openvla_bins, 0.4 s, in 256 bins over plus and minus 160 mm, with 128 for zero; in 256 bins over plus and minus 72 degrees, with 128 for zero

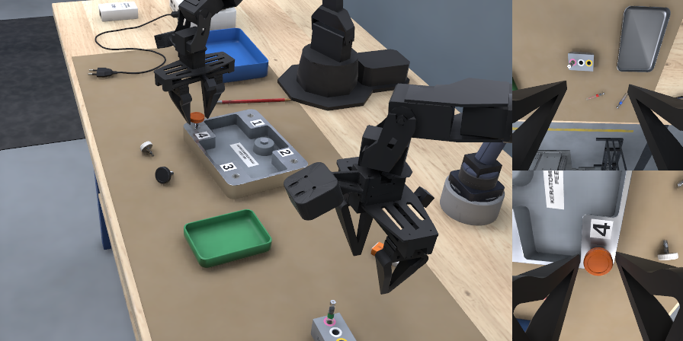R -112 -106 1242, -4 81 58, -80 32 -51, 39. L 130 110 753, -8 84 54, 34 54 -77, 66. Camera 1552, 5 -81 -58

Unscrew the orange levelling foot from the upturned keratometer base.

128 128 128 125 203 181 149 128 128 128 128 128 128 255
